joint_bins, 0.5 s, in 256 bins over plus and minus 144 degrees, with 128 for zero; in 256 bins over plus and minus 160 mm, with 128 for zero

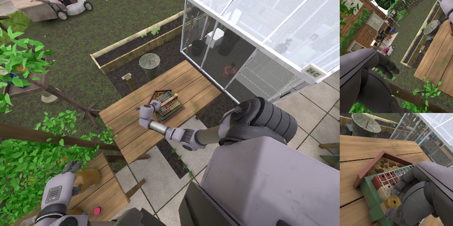R joints 11 -8 68 -46 -78 92, 475 -302 118, 1 0 -100, 15 -99 0, 22, tips 15 28 124, 22 66 125, 5 64 125, -12 43 56, -28 40 51. L joints 11 5 135 31 -96 -34, 480 201 422, 34 -2 -94, -63 74 -24, 72, tips 15 -4 124, 24 -90 126, 5 -90 125, -11 -40 66, -27 -38 59. Torso joints 667. Base. Head -60 69. Camera 188 -48 954, 18 -31 -93, -87 -50 0

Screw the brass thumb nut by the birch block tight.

146 131 103 148 109 174 20 128 128 128 128 128 128 128 128 128 128 128 128 128 128 128 128 128 128 128 128 128 190 128 128 128 128 128 128 128 128 128 128 128 128 128 128 128 128 128 128 128 128 128
